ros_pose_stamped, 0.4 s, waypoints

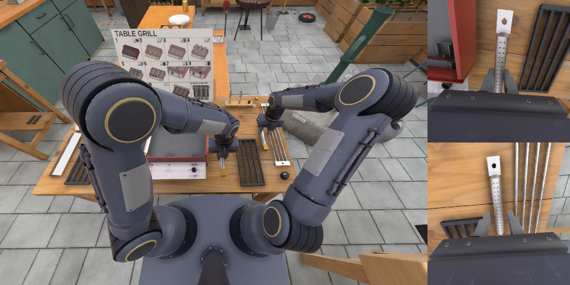R 496 -274 861, -1 1 -100, -1 -100 -1, 36. L 335 -43 916, 0 0 -100, 3 -100 0, 20. Base. Camera 42 -3 1504, 53 -1 -85, -2 -100 0
right_pose: {position: {x: 0.4963, y: -0.2739, z: 0.8606}, orientation: {x: -1.000, y: 0.004, z: 0.003, w: 0.003}}
right_gripper: {position: 0.0355}
left_pose: {position: {x: 0.3352, y: -0.0434, z: 0.9156}, orientation: {x: -1.000, y: -0.015, z: 0.000, w: 0.000}}
left_gripper: {position: 0.0199}
base: {forward: 0.0000, left: 0.0000, turn_left: 0.000}

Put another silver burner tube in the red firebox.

right_pose: {position: {x: 0.4957, y: -0.2736, z: 0.8340}, orientation: {x: -1.000, y: 0.000, z: 0.000, w: 0.000}}
left_pose: {position: {x: 0.3660, y: 0.0287, z: 0.9855}, orientation: {x: -1.000, y: -0.012, z: -0.002, w: 0.001}}
left_gripper: {position: 0.0000}
base: {forward: 0.0002, left: -0.0001, turn_left: 0.000}
